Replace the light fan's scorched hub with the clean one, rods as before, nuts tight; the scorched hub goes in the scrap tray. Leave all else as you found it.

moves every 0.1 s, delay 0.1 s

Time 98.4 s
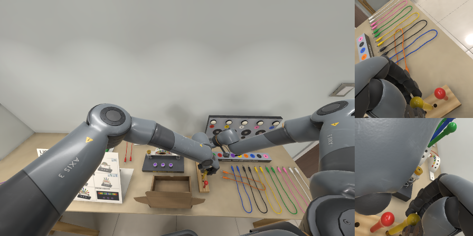C542 R540664354500600504404498528011t516532624i525560625m506558625r487542560e602551303 L537658321474596494403474501012t517469623i525438624m506441624r486457557e457554303

L503507496496500504500
L503507497
L502505499
L500505500
L500505500
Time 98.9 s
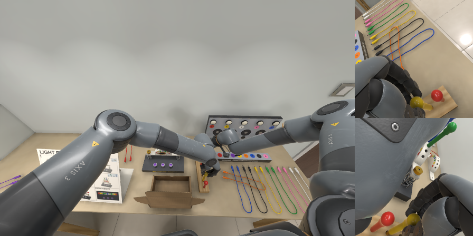C542 R539664354500600504404498528011t516532624i525560625m506558625r487542560e602551303 L538661320471595491404471502012t517469623i525438624m506441624r486457557e460559302

L500505500
L500504500499500500500
L500502500
Lt503478493i499519493m500506498
Lt504475491i498520492m500507497
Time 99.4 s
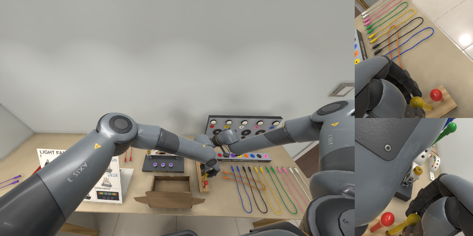C542 R539664354500600504404498528011t516532624i525560625m506558625r487542560e602551304 L538663320471595490404471502012t516469623i525438624m506441624r486457557e460561302

Lt504471489i498522491m500509496
Lt505470488i498522490
Rt502506499 Lt505472488m500508496
Lt505473490i498521491m500507497
Lt505475490m500506497
Lt504475491i498520492
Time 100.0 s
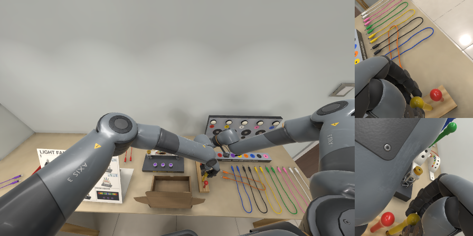C542 R540664354500600504404498528011t517532624i525561625m506558625r487542560e602551304 L538663320471595490404471502012t516469623i525438624m506442624r486457557e460561302

Rt501505499i500495499 Lt504477492i498519492m500505498
Rt501504499i500496499m500500499 Lt504478492m500504498
Rr500499501 Li499518492
Rt500503499r500499502 Lt504479493i499518493
Rt500504499 Lt503480494i499517494m500503499
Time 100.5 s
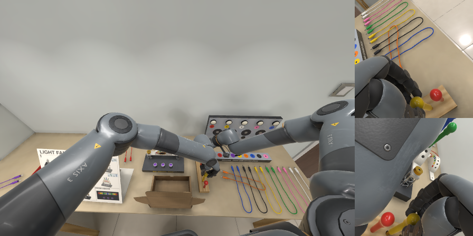C542 R540664354500600504404498528012t517532624i525561625m506559624r487541560e602551304 L538663320471595490404471502012t517469623i525438624m506442624r486457557e460561302

Rt501507498i500494498m500498500 Lt503482494i499515494m500502499
Rt501510497i499493498m500497499r500501498 Lt503479493i499517494m500503499
Rt502511497i499492498 Lt503476491i499518493m500505498
Rm500497499r500500497 Lt503478492i499517493m500504498
Rr500501497 Lt504475490i499519492m500506497
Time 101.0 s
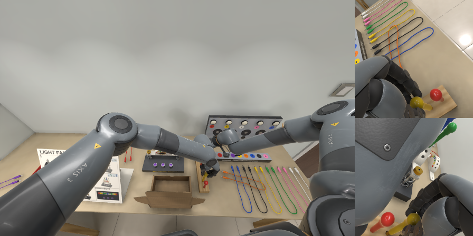C542 R539664354500600504404498528010t517532624i525561625m506558624r487542560e602551304 L538663320471595490404471502012t516469623i525438624m506442624r486457557e460561302

Rt501509498i499493498 Lt505473490i498520492m500507497
Rt501508498i500494498m500499499 Lt505475490i498519492
Rt501506498m500499500 Lt504480493i499517493m500504498
Rt501505499i500495499m500499500 Lm500503499
Rm500499500r500499502 Lt503483494i499516494m500502499
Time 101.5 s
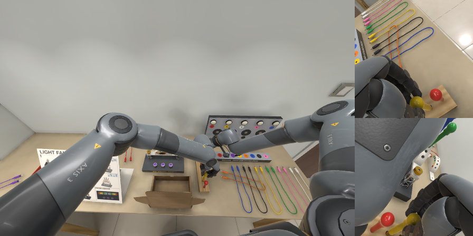C542 R539664354500600504404498528011t517532624i525560625m506558625r486542557e602551304 L538663320471595490404471502012t516469623i525438624m506442624r486457557e460561302

Ri500495498 Lt503482494
hold
Rt501504499i500496499m500501500r500500501 Lt503480494i499516494m500504499
Rr500500502 Lt503479493i499517493m500505498
Rt501505499m500500499
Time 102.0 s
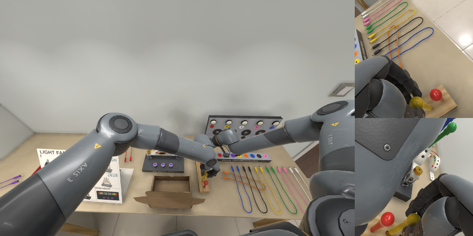C542 R540664354500600504404498528012t517531624i525561625m506559625r487542559e602551304 L538663320471595490404471502013t516469623i525438624m506441624r486457557e460561302

Rt501504499m500499500 Li499517494m500504498
Lt504480493
hold
Rt500503499r500499501
Ri500497499 Lt504481494i499516494
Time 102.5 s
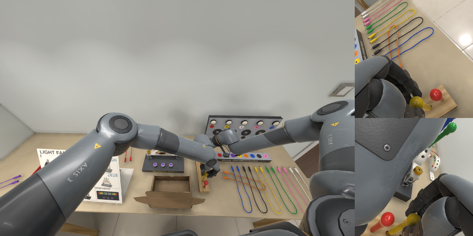C542 R540664354500600504404498528012t517531624i525561625m506558625r487542561e602551304 L538663320471595490404471502012t516469623i525438625m506441624r486457557e460561302

Rr500499502
hold
Rt501505499i500496499
Rt501507498i500495498m500499499r500501499 Lt502482495m500503499
Rr500501498
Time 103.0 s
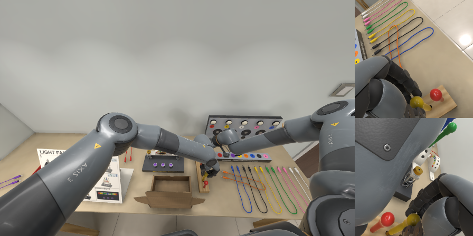C542 R540664354500600504404498528011t517531624i525560625m506558625r487541563e602551304 L538663320471595490404471502013t517469623i525438625m506442624r486457557e460561302

hold
Rt501509498i499493498m500498499r500501497 Lt503479493i499517493m500504498
Rt502514496i499491497m500495498 Lt504478492i499518493m500505497
Rt502517495i499489497m500494498r500501497
Rt502516495 Lt504485495i499514495m500502499
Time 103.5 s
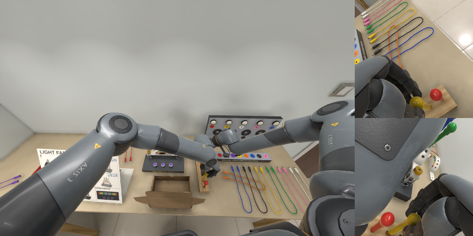C542 R540664354500600504404498528010t517533623i525560625m506557624r487542559e602551304 L538663320471595490404471502012t516469623i525438624m506441624r486457557e460561302

Rt502514496i499490497m500495498r500501498 Lt503484495
Rt502512496i499492497m500497498 Lt503483494i499515494m500503499
Rt502509498i500493498m500498499 Lt503481494
Rt502507498i500494498m500499499 L500496500i499516494
L500491500t503480493m500504498
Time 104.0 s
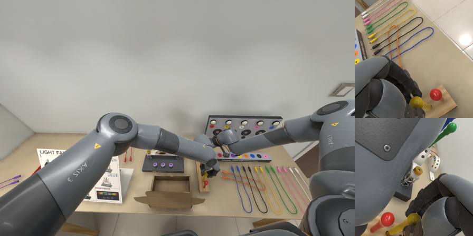C542 R539664354500600504404498528010t517532624i525560625m506558624r486543557e602551303 L538662320471595490404471502013t516469623i525438624m506441624r486457557e460560302

Rt501507498 L500492500
Rt501508498m500499500
Rt501510497i499493497m500498499 Lt504480493i499517494
Rt501511497i499492497m500497499 Lm500505498
hold
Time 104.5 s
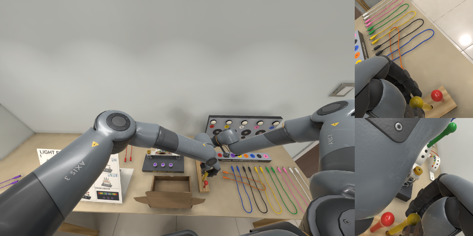C542 R540664354500600504404498528010t516532623i525560625m506558624r486543557e602551303 L538660320471595490404471502012t516468623i525438625m506441624r486457557e460559303

Rt502514496i499491497m500496498
Rt502515496i499490497
hold
Rt502514496
Rt502513496i499491497 Lt503482494m500504498
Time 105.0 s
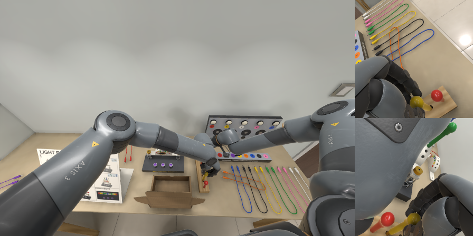C542 R540664354500600504404498528009t516533623i525560625m506558624r486543557e602551304 L538660320471595490404471502012t517468623i525437625m506441624r486457557e460559303

Rt502511497i499492497m500497499
Rt502509498i499492498
Rt502508498i499493498m500498500
hold
Rt502507498m500499500
Rt501505499i500494499r500499500
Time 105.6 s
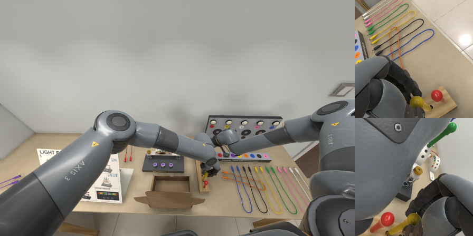C542 R539664354500600504404498528010t517532624i525560625m506558625r486543557e602551303 L538660320471595490404471502012t517468623i525437625m506442624r486457557e460559303

Rt501504499i500495499m500500499r500499501
Rt501503499i500496499r500499503
Rr500499504
Rt500503499i500497499r500499504
Rt501505499i500496499
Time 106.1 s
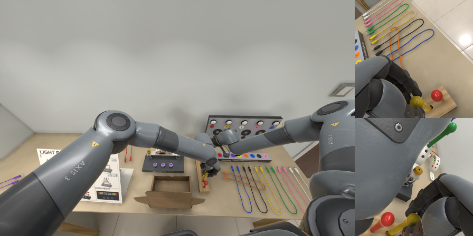C542 R540664354500600504404498528011t517531624i525560625m506558624r487542560e602551303 L538660320471595490404471502012t517468623i525437625m506442624r486457557e460559302

Rt501509498i500494498m500498500r500499500
Rt501511497i499493497m500497499r500501497
Ri499492497r500500497
Rt501509498i499493498
Rr500501498
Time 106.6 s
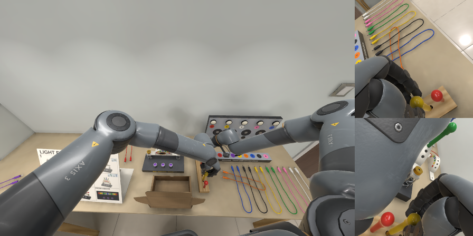C542 R540664354500600504404498528010t516532623i525560625m506558624r487541559e602551303 L538660320471595490404471502012t517468623i525437625m506442624r486457557e460559302

Rt502510497
Rt502509498r500501498
Rt502507498i500494498m500499500
Rt501506498
Rt501505498i500495498m500500501r500500501
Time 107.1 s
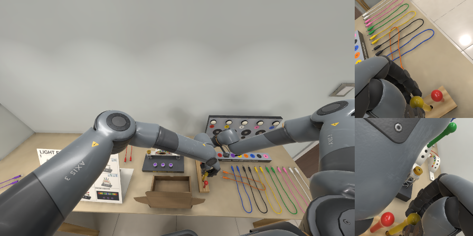C542 R539664354500600504404498528010t517532624i525560625m506558625r486542557e602551303 L538660320471595490404471502012t517468623i525437625m506442624r486457557e460559302

Rt501505499r500500502
Rt501507498i500494498m500499499
hold
hold
Rt502508498r500500499
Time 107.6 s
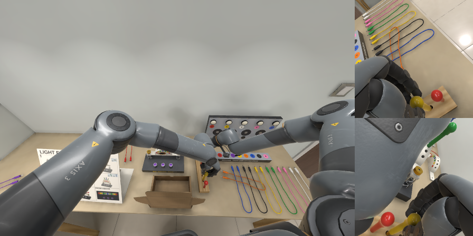C542 R540664354500600504404498528010t516532623i525560625m506558624r487542558e602551303 L538660320471595490404471502012t517468623i525437625m506442624r486457557e460559303

Rt502511497i499492498m500497499
Rt502512497
Rr500500499
Rt502510497 L500500500499500500500
Rt502508498i500493498m500498499 L500502501497500500500
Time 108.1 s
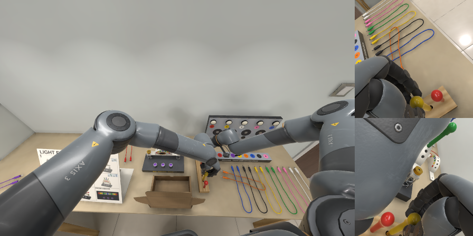C542 R539664354500600504404498528009t517533623i525560625m506558624r486542557e602551304 L538660320471595489404471502012t517468623i525437625m506442624r486457557e460559302

Rt502507499i500494498m500499500 L500504501496500500500
Rt501506499 L500505501
Rt501505499i500495498r500500501 L500505500e505502499
Rt501504499i500496499m500500499r500500502 L500505499
Rr500499503 L500503500
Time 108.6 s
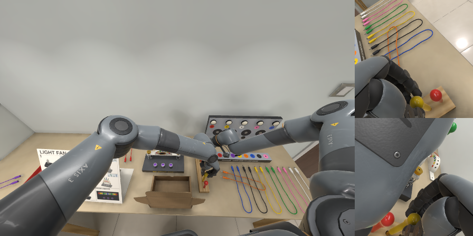C542 R540665354500600504404498528010t517532624i525560625m506558625r487542558e602551303 L538663320471595486404471503012t517468623i525437625m506442624r486457557e461563302

Rt501503499 L500502500t503481494i499518493
Rr500499502 Lt503477492i498520492m500505498
Rt501504499m500499500 Lt504474490i498522491m500507497
Rt501506499i500495498 Lt504472489
Rt501507498i500494498m500498500r500500499 Li498522490
Rr500501498
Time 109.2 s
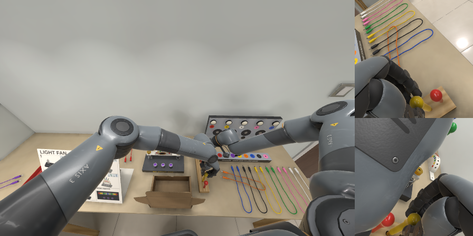C542 R540665354500600504404498528010t517532624i525560625m506558625r487541560e602551304 L539663321471595486404471503011t516468623i525438625m506442624r486457557e461563302

Rt501506499m500499500 Lt505474490i498522491
R500500500t501505499
Lt505475490i498521491m500505498
Rt501505499i500496499 Lt504475491i498520492m500504498
Rt501504499m500500499r500499501 Lt504476491
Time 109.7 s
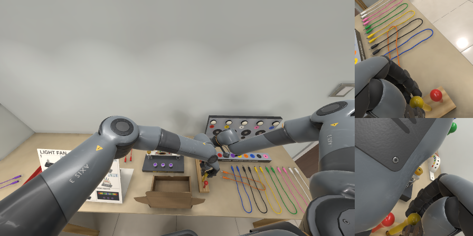C542 R540665354500600504404498528010t517532624i525560625m506558625r487542559e602551304 L539663321471595486404471503012t516468623i525438624m506443624r486457557e461563302

Rr500499502 Lt504477492
Li498519492m500504498
Lt504478492
Lt503478492
Rt501505498i500495498m500499500
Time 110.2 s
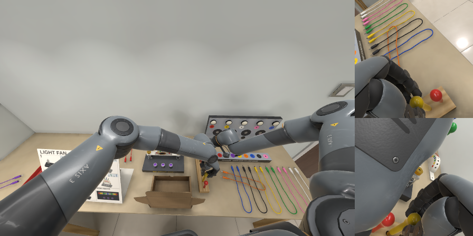C542 R540665354500600504404498528011t517532624i525560625m506558624r487541560e602551304 L539663321471595486404471503012t517469623i525438624m506442624r486457557e461563302

Rt501506498r500500499 Lt503477492
hold
Rt501509498i500493498m500498499r500501498
Rt501513497i499491498m500496499r500501498
Rr500501498
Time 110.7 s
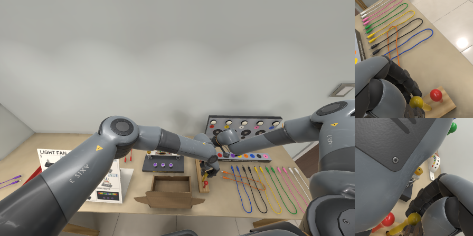C542 R540665354500600504404498528009t516533623i525560625m506558624r487542559e602551304 L539663321471595486404471503012t516469623i525438624m506442624r486457557e461563302

Ri499491497r500501498
Rt502509498i500493498m500497499
Rt502506498i500494498m500499499
Rt502505499i500495499
Rt501503499i500496499m500501500r500499502
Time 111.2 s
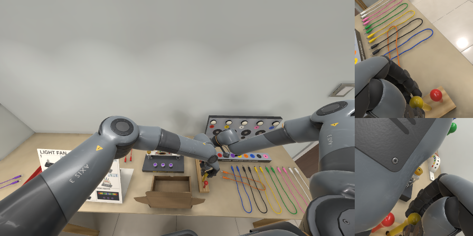C542 R540665354500600504404498528010t517532624i525560625m506558624r486543557e602551304 L538663321471595486404471503012t516469623i525438624m506442624r486457557e461563302

Rr500499503
Rr500499503
Rt501503499i500497499r500499503
hold
Rr500499502
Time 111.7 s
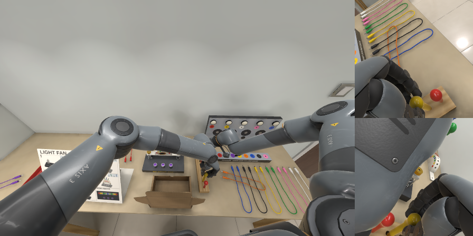C542 R540665354500600504404498528011t517532623i525560625m506558625r487541561e602551304 L538664321471595486404471503012t516469623i525438624m506442624r486457557e461563302

Rt501505499i500496499m500499500
Rt501506499 Lt504476491i498520492
Rt501507498i500495498r500501498
hold
Rt501504499i500496498
Rt501505499
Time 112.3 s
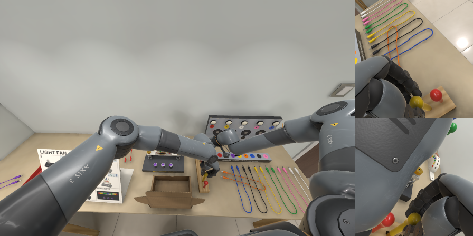C542 R540665354500600504404498528010t516533623i525560625m506558625r487542560e602551304 L539664321471595486404471503012t516468623i525438624m506442624r486457557e461563302

Rt501507499i500494499m500498499
Rt501509498i500493498m500497499r500500498
Rr500501498
Rt501506498i500495498m500499499r500501498
Rt501504499i500496499
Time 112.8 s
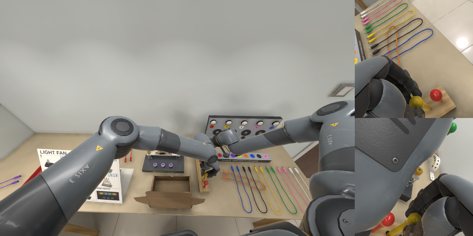C542 R540665354500600504404498528009t516533624i525559625m506558625r487542558e602551304 L538664321471595486404471503012t516468623i525438624m506442624r486457557e461563302

Rr500499501
hold
Rt502505499m500499500
hold
L499497500
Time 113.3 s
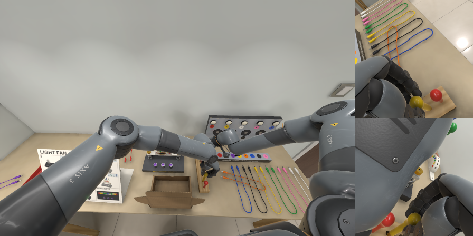C542 R540665354500600504404498528010t517532624i525560625m506558624r487542559e602551304 L538664321471595486404471503012t516468623i525438624m506442624r486457557e461563302

L499492499
Rt501504499m500501500r500500501 L500492500t505480493i499518493m500503499
Ri500496499 Lt504484495i499515494m500501499
Rt500504499m499500500r500500502
Lm500502499
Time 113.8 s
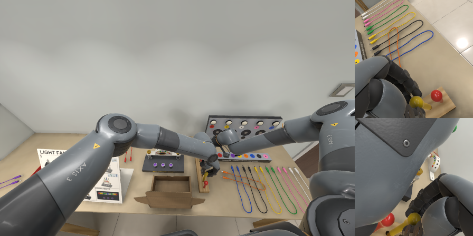C542 R540665354500600504404498528011t517532624i525560625m506559625r487541560e602551304 L538661321471595486404471503013t517468623i525437625m506441624r486457557e460561302

Rm500499500 Lt503482494i499517494m500503499
Rt501504499 Lt504479493i499519493m500505499
Lt504476491i498520492m500506497
L500500499501500501500
L500501499502500501500m500506497
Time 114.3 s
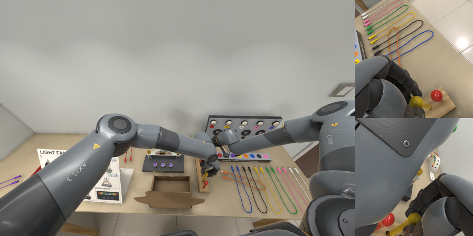C542 R540665354500600504404498528010t517532624i525560625m506558625r487542561e602551303 L538661320470595487405470503012t516468623i525438625m506441624r486457557e460561302

L500503499502500501500
L500504500
L500504501
L499505501t504477492
L499504500
